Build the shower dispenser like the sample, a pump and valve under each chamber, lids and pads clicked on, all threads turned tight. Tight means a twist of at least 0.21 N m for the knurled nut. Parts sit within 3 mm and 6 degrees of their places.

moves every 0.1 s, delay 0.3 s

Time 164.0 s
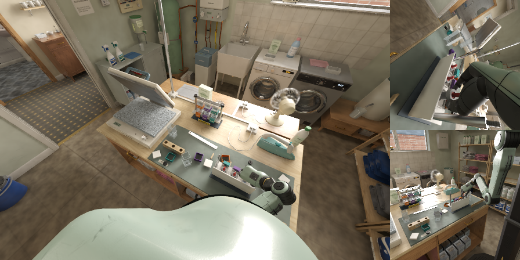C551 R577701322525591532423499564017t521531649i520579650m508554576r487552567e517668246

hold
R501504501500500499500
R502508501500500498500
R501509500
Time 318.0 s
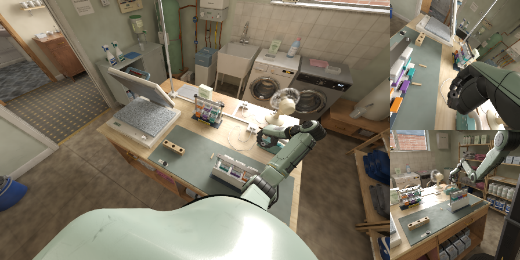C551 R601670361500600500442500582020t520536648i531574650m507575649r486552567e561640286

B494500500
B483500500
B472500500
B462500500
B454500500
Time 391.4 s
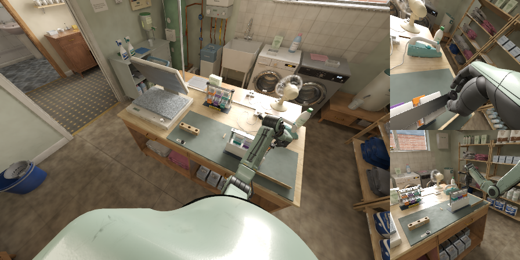C551 R618675363500600500599500516029t519532648i530579650m508579650r487548580e542649289

Ri500496500m500495500
Ri500499500m500501500
Rt501511498i499496499m500495498r500501499
Rt502523494i499491497m499490495r500500496
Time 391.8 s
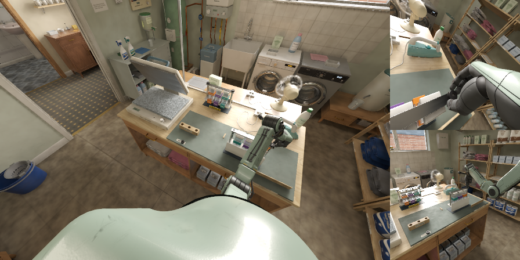C551 R618674363500600500599500516025t519531648i531575650m508575650r487548580e542649289

Rt502526493i499489496m499488495
R499500500t502519495i499491497m499490496r500500496
R499500500500502500500i498491497r500500497
R499500500500513500500i498490497r500500497
R499500500500526500500r500501497
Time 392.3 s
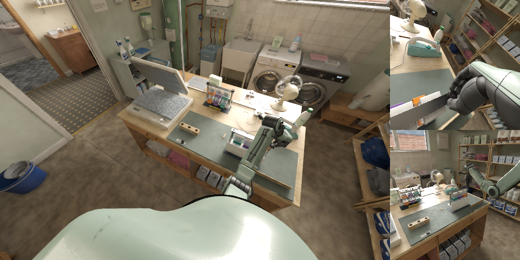C551 R618675363500600500599500516020t520535648i531574649m508574649r487548576e542649289

R499500500500531500500m500489496r500501497
R499500500500529500500t506521494i498490497m500487495r500501497
R499500499499526500500t509524493i498489496m499484493r500501497
R499500498499522500500t512527491i498488496m498482492
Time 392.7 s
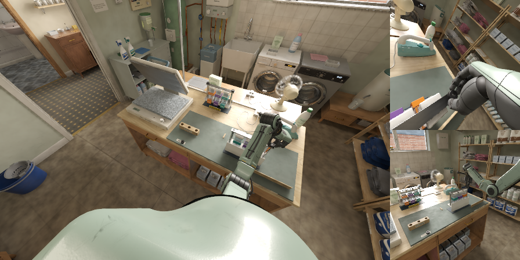C551 R618675363500600501600500490020t516535648i531573649m508575650r487549572e543645295

R499500498500513500500r500501498
R499500498500505500500t514527491r500502499
hold
hold
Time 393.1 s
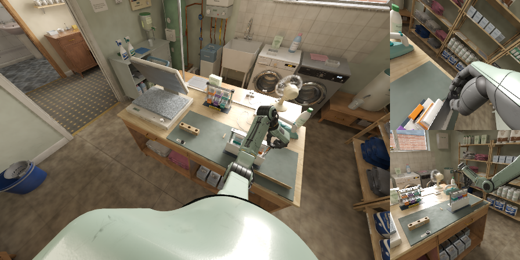C551 R618675363501600500590499457019t512536647i532572649m507575650r487550569e544639301

R500500498500500501500t508513497i498494498m500491497
R499500499500499501500t499500500i500499500m500499500r500499500
R499498499500499500500t500499500i500501500m500501500
R499498498500496500500
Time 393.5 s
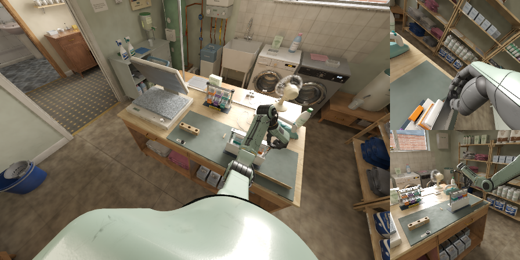C551 R618675363501600500590499456018t512537647i532572649m507575650r487552568e545639301

R500498499500483501500t501499500i499501500m500500499
R500498499500470500500m500500499
R500499499500471500500t501495500i500505500m500505500r500500501
R500501499500477500500t504495501i499508500m501506500r500498506
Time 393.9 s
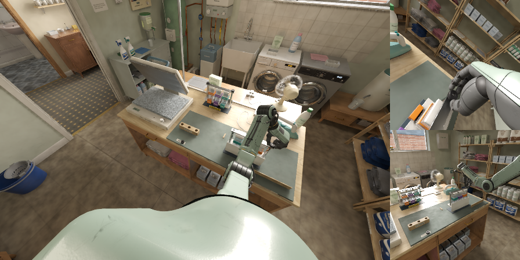C551 R618674363501600500593500463022t512535647i533574650m507577651r487551568e544642298

R500502500500480500500t505496501i498508500m501504500r500497508
R500502500500482500500t505499501i499503500r500498508
R500500500501489500500r500500505
Rt502501500i500499500r500500503
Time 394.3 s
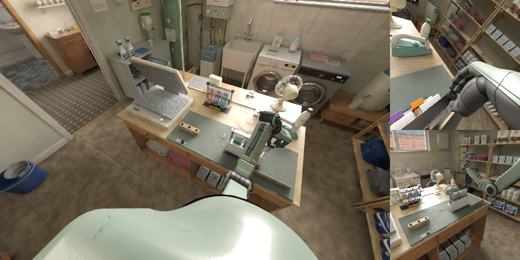C551 R618674363500600500600500503033t515530648i532581650m507582650r487550572e542648291

Rr500500502
hold
Rt501501500i500499500m500498500r500500501
Rt501504500i500495500m500495500
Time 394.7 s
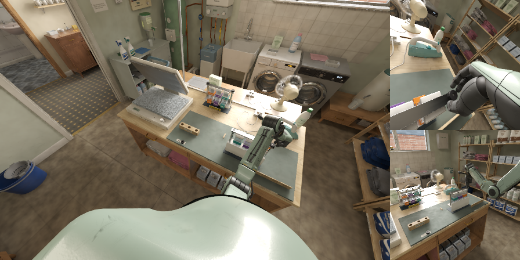C551 R618674363500600501599500516034t518530648i531582650m508583650r487549578e542649289

Rm500495500
Rt500504500i500495500m500495500
R500500500t500503500i500495500m500495500
Rt500498500i500495500m500499499
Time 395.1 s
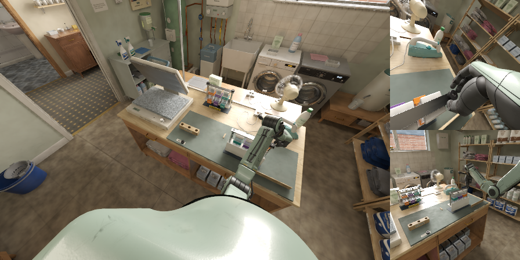C551 R618674363500600501599500516028t519532648i531579650m508579650r487548580e542649289

Rt500505499i499498499m500497498
Rt502517495i498494497m500492496r500500497
Rt503527492i498490496m500488495r500500496
Rt502520494i499491497m500491496
Rm499490497r500500497
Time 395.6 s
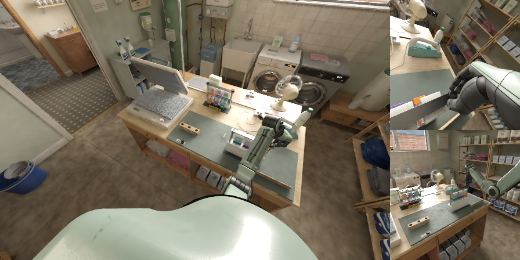C551 R618675363500600501599500516023t520534648i530575650m508576649r487548579e542649289

R500500500t501519494r500500497
R500500500500502500500t501520494i498490497r500500497
R500500499500514500500t501521494m500490496r500501497
R500500499499526500500t502521493r500501497
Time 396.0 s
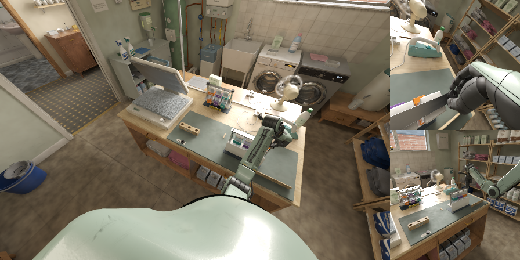C551 R618675363500600501599500516021t520536648i531575649m507576650r487548574e542650289

R500500500499530500500t503521493m500489496r500501497
R500500499500529500500t505523493i498489497m500488495r500501497
R500500498500526500500t509525492i498489497m499485494
R500500497499522500500t512527491i498489496m499484493r500501498
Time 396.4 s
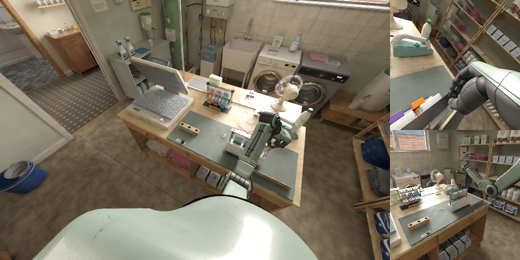C551 R618675363500600500599500485020t515537647i531574649m508577650r487549570e543645295

R499500497499513500500r500502499
Rt515527491
hold
R500499498500501501500t516527491
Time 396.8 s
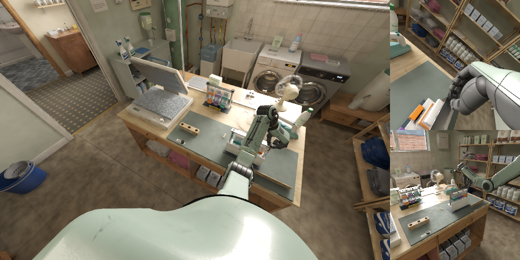C551 R618675363501600500590499456018t511537647i532572649m508577650r487551568e544639301

hold
Rt517527491m499484493
Rt514520494i497492497m499488495
Rt505507498i499497499m500496498
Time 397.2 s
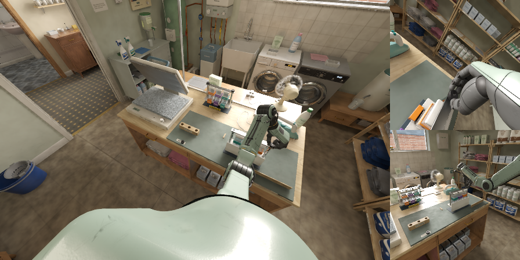C551 R618675363501600500590499456018t512537647i532573649m508577650r487552567e545639301

Rt499500500i500501500m501500500
Rt500499500m500501500
Rm500501500
Rt501500500i499500500m500501500
R499498500t501498500i500502500m500503500
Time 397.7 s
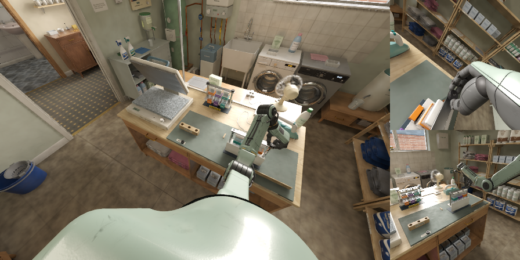C551 R618675363501600500589499455022t511536647i533575649m508577650r487552567e545639301

R497490501500499500500t503493500i500507500m500506500r500498503
R494482502500497500500t506489501i499512500m500509500r500497507
R484479504500492500500t506489501i498514500m500510500r500497508
R473482507500487500500t504492501m500508500r500499507
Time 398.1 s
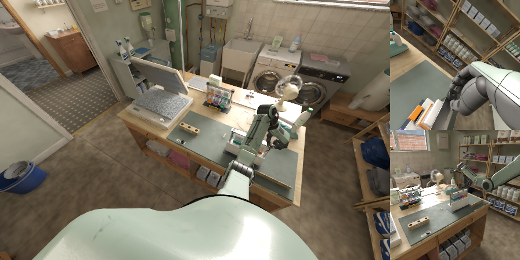C551 R618674363500600500589500455024t511534647i532576650m508579650r487552567e545639302

R460490512500481500500i500504500r500500505
R451499515499477500500t501498500r500500503
R447504516499475500500r500500502
R446504516500474501500
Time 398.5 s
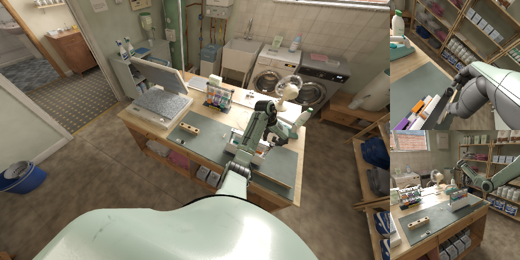C551 R609666366501600501595499469051t518522649i531592649m508591650r487549577e539643300

R445504516500473501500t501500500
R445504516500473501500
R445504516500474501500
R446504516501474501500
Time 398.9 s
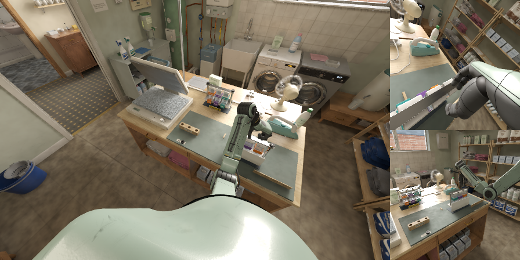C551 R585667372501600500600499508052t519521648i531592650m508592650r487549579e527651294

R446507516501474501500
R447511516500474501500
R449518515500475501500
R452526515500476501500
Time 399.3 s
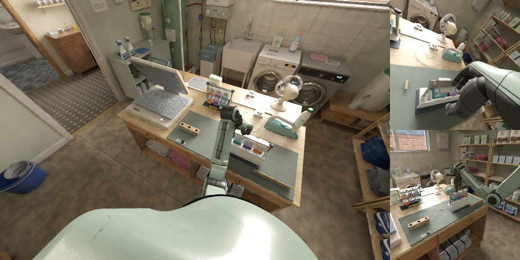C551 R561669379501600500589499546052t519521648i531592650m508592650r487549579e518656288

R454531514500477501500
R454532514501478501500
R454532514501478501500
R454532514501478501500
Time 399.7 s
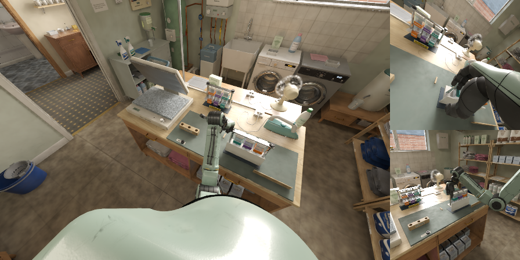C551 R539677386501600500565500576052t520521648i531592650m508592650r487549579e512659283

R454532513501478501500
R454532513500478501500
R455532514500478501500
R455532515501478501500
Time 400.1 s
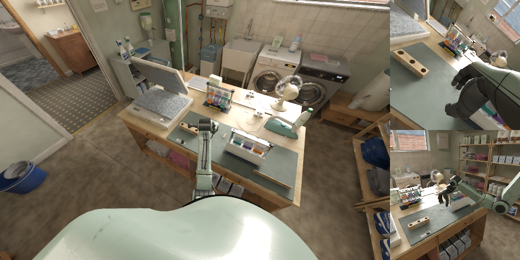C551 R518691392501600500536499593052t520521648i531592650m508592650r487549579e508661280

R454532514501478501500
R455531513500478501500
R459529513500480501500
R463526511501482502500
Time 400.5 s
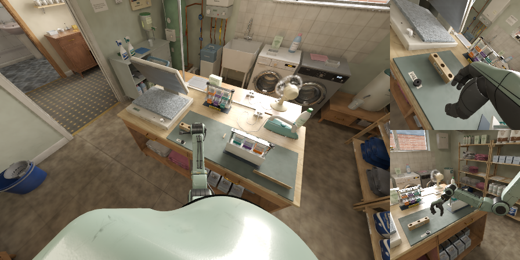C551 R498705398501600500503500600052t520521648i531592650m508592650r487549579e505659283

R471523509501486502500
R478520507501490501500
R486517505500493501500
R493513503500496501500
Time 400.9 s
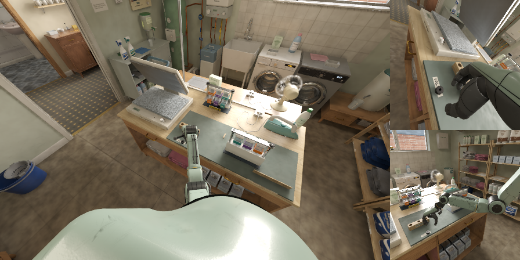C551 R480717402500600500473500596052t520521648i531592650m508592650r487549580e502655290

R498507501
hold
hold
hold
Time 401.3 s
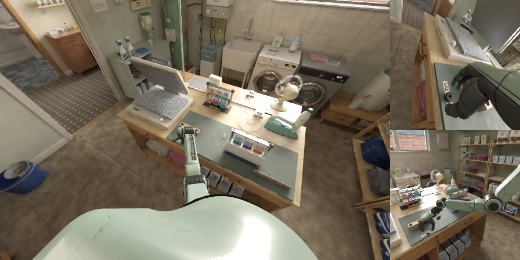C551 R475724404500600500465500594052t520521648i531592650m508592650r487549580e501653293

R500500500
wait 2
R500504502500500499500t500503500i499497500m500496500
R500508503t500505500i499496500m500495500
R500510502i500496500m500495500
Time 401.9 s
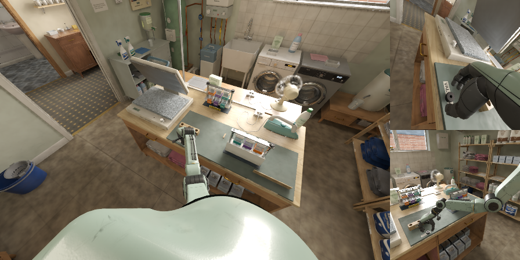C551 R475724404499600500465500594052t520521648i531592650m508592650r487549580e501653293

R500510501t500504500i500496500m500495500
R500508500t500503500i500496500m500495500
R500506500t500503500i500496500m500495500
Rt500504500i500496500m500495500
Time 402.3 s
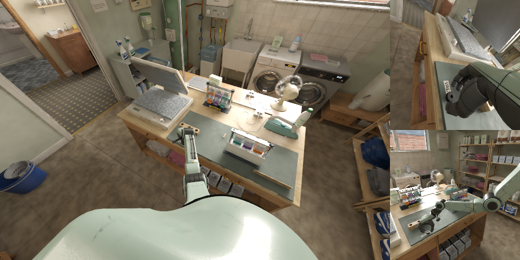C551 R475728405500600500465500594043t520525649i531588650m508587650r487549580e501652295

Rt500504500i500496500m500495500
Rt500504500i500496500m500495500
Rt500504500i500497500m500495500
Rt500504500i500496500m500495500
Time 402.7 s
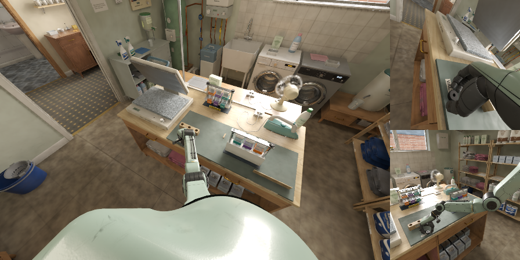C551 R475730405500600500465500594035t520528649i531583650m508581650r487549580e501652296

Rt499499500m500499500
Ri500496501
Ri500496500
R500497500i500495500
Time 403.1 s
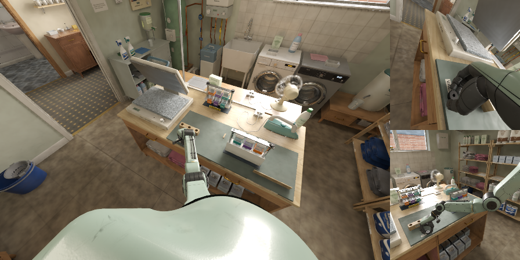C551 R475730406500600500465500594026t520532649i531578650m508576650r487549580e501652296

R500494500t500501500i500494500
R501491500
R501490499t501509499i499498499m500496499r500500499
R500494499t502515497i499497498m500494498r500500496
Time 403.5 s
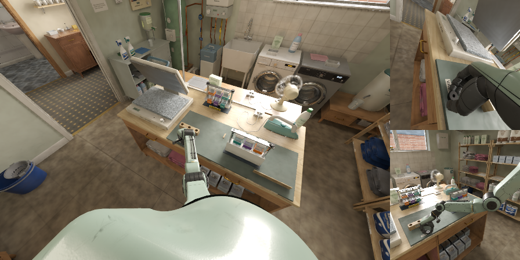C551 R475729405500600500465500594026t519530649i531573650m508576650r487549580e501652296

R500498500i499496498
Rt501514496i499493497m500493497r500500496
Rt501516496i499492497m500492497r500500497
R501499499500499500500t501517495i499492497m499491496r500500497
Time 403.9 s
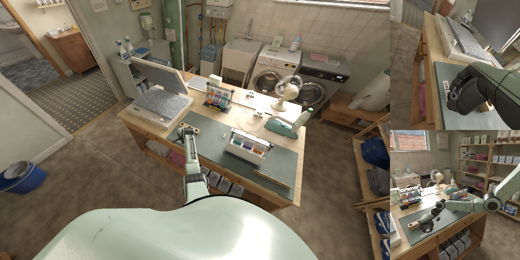C551 R475726405500600500465500594022t520533649i531573650m508575650r487549577e501652295

R508494499500497500500r500501497
R516488498500495500500r500501497
R525481497500492500500
R530476495500490500500t501518495i498492497r500501497
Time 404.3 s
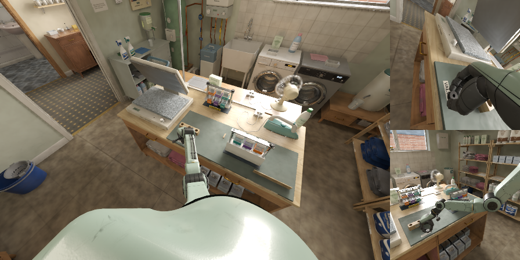C551 R475725405500600500464500593021t520533648i531572649m508575650r487549573e502653295

R537470495499488500500t501520494i498491497m500490496
R542467495499486500500t501522493i498490496m500489495r500501498
R546466495499484500500t501524493i498489496m500488495
R548466494499484500500
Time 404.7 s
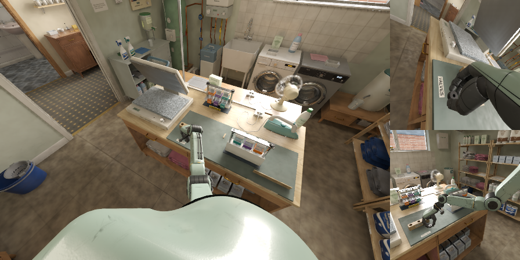C551 R487716404500600501452500588021t520534648i531572649m507574650r487550569e508654293

R549465494499484500500
R549465493499484500500
R549465493499484500500
R548465494499484500500
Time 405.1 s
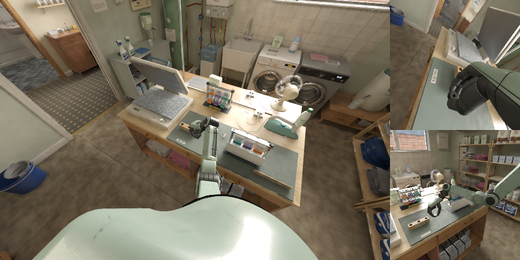C551 R504703401501600501435500576020t519534648i531571649m508574650r487551568e516651296

R548465494499484500500
R549466494499484500500
R549466494499484500500
R548466493499484500500
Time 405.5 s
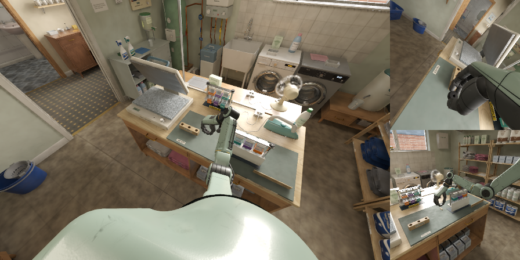C551 R525688399500600501419500558020t519534648i531571649m508574650r487551568e528644303

R545468494499485500500
R541473495499486500500
R535486496499488499500
R528499496499491499500
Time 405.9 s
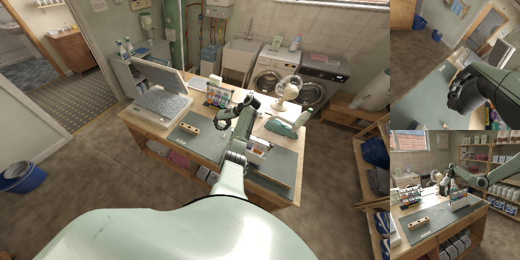C551 R549672395500600501406499534020t519534648i531571649m508574650r487551568e544627314

R517508497499495500500
R508510499500497500500t501521494i498491498m500489496r499501499
R502507499t501518495i499492498m500491496
Rt500516496i499493498
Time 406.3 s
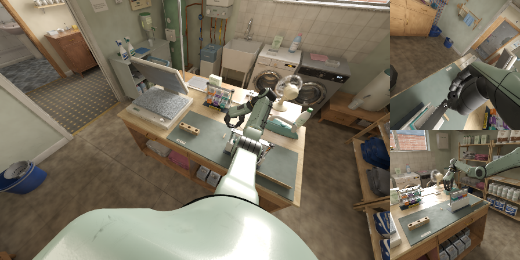C551 R562667394500600500402500519020t519534648i531571649m508574650r487551568e551616318

R500500500m499491496
hold
hold
R501501500
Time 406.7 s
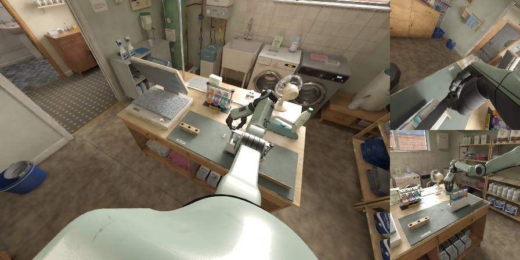C551 R564670393500600500401499516021t519533648i531571650m508575650r486552567e553614319

R502503500500500499500
R501503500
R500503500
hold
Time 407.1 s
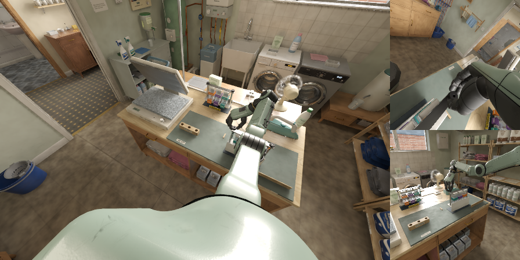C551 R564671393500600500401500516021t519533648i531571650m508575650r486552567e553614319

R501501501
R500500501
R499500500
hold
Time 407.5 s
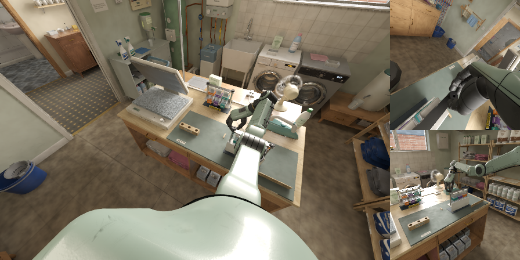C551 R565672393500600500401500516021t519533648i531571650m508575650r486552567e553614319

R499500499
hold
R500500498
R501500499
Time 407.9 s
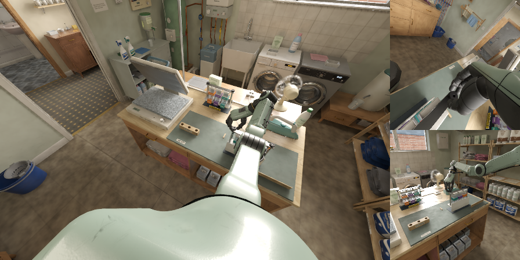C551 R564672393501600500401500516021t519533648i531571650m508575650r486552567e553614319

R502501500
R501501500
R500502500t502517496
R499503500
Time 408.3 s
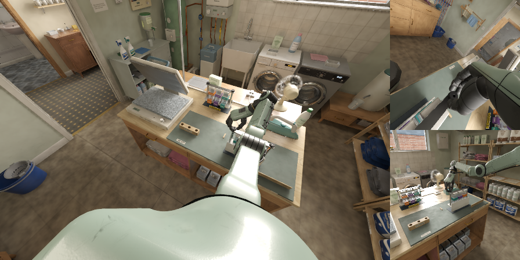C551 R565672393501600500401500516021t519533648i531571650m508575650r486552567e553615318

R499503500
R500502500
hold
Rt502520494i498492497m500491497
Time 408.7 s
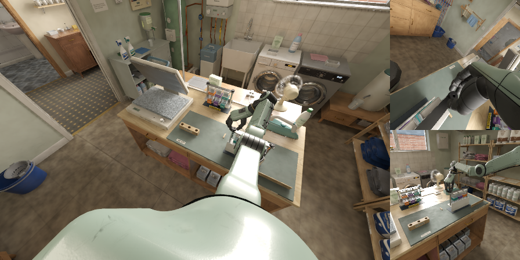C551 R565673393500600500401500516021t519533649i531571650m508574649r486552567e553614318

Rt502522493i498491496m500490496
R500501500499501500500t503525492i498490496m500489495
R500501500499506500500
R500501501500511500500
R500501500500514500500t502521493i498491497m499489496
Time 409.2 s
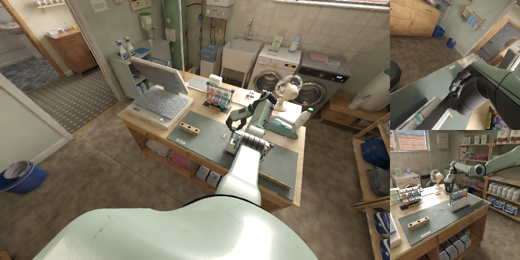C551 R565673393500600500401500517020t519534648i531571649m508575649r486552567e553614319

R500501500500515500500t502524492i498490496m499488496
R500501501500516500500
R500501501500516500500i498490497
R500501500500516500500
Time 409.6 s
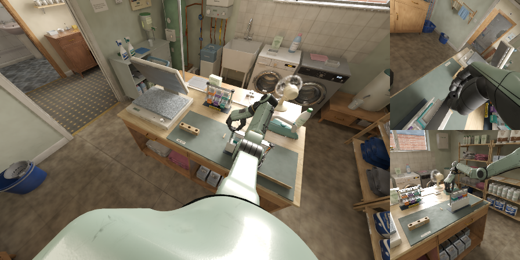C551 R565673393500600500406500535020t519534648i531571649m508575649r486552567e551622314

R500501500500516500500
R500501501500516500500
R500501501500516500500
R500501500500516500500
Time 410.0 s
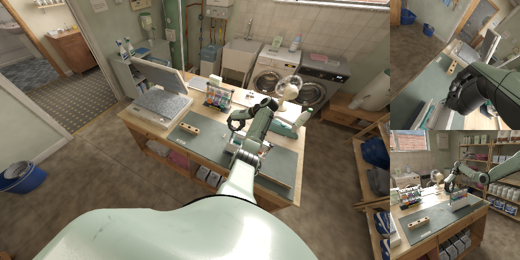C551 R564673393500600500416500555020t519534648i531571649m508575649r486552567e550629310

R500501501500517500500
R500501501500516500500
R500501500500516500500
R500501500500516500500
